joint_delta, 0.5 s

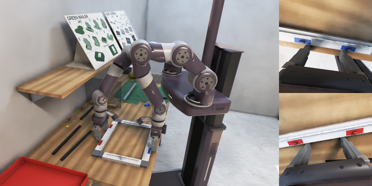R joints -26 72 6 65 0 37 51, 516 38 16, 1 0 -100, 41 91 0, 86. L joints -8 47 30 132 -1 -28 164, 239 164 20, -1 -1 -100, -41 -91 1, 86. Torso joints 824. Base. Camera 490 896 681, -18 -88 -44, -98 18 4

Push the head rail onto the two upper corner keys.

R491487510519500484510500 L496499494496499511504500 B500500500
